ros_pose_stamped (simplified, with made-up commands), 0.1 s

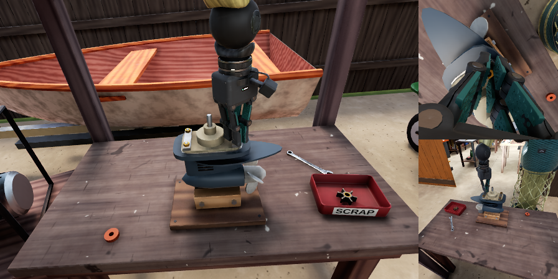R 681 -281 260, 1 0 -100, -74 67 0, 8. Base. Camera 236 -330 553, 80 20 -56, 20 -98 -7
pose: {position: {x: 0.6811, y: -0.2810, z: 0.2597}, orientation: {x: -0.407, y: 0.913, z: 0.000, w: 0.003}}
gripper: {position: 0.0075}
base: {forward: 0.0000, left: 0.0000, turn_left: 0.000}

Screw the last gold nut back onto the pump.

pose: {position: {x: 0.6815, y: -0.2803, z: 0.2585}, orientation: {x: -0.408, y: 0.913, z: 0.000, w: 0.004}}
gripper: {position: 0.0180}
